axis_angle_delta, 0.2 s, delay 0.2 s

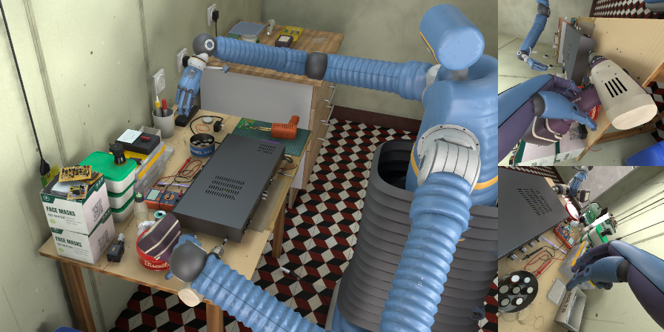R 898 -48 194, 19 9 -98, -1 100 9, 20, tips 15 24 144, 24 59 142, 6 59 142, -9 31 71. L 674 554 80, 53 -8 -84, -1 99 -10, 36, tips 11 -15 146, 23 -70 142, 6 -62 142, -9 -68 137. Camera 235 1358 1071, 24 -78 -59, -95 -31 3

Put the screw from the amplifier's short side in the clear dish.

right position: 0.0 -0.9 -0.3; rotation: -0.42 0.89 0.16 1.0; gripper: 2.0; thumb: 0.0 0.0 0.0; index: 0.0 0.0 0.0; middle: 0.0 0.0 0.0; ring: 0.0 0.0 0.0
left position: -0.2 -0.1 0.4; rotation: -0.89 0.46 0.05 1.1; gripper: 2.1; thumb: 0.1 -2.9 -0.2; index: -0.2 1.7 -0.6; middle: 0.0 0.9 -0.4; ring: -0.1 0.7 -0.2
